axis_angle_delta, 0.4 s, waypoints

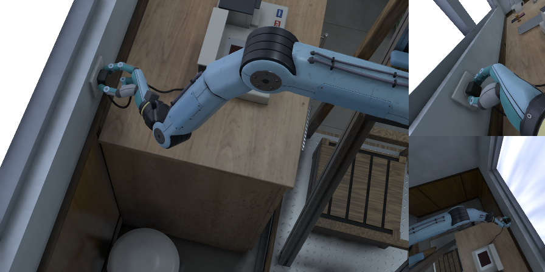R 98 -871 171, 1 -98 -20, -100 0 -1, 34, tips 15 21 125, 23 70 125, 8 70 125, -10 43 56, -22 42 51. Camera 768 -522 1379, -43 -5 -90, -23 97 6

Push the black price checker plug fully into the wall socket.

position: 0.0 2.4 0.1; rotation: -0.09 -0.20 0.98 0.2; gripper: 4.6; thumb: 0.0 -0.7 -0.1; index: 0.0 1.0 -0.1; middle: -0.1 0.9 0.0; ring: 0.0 -0.2 0.3; little: 0.0 -0.2 0.4
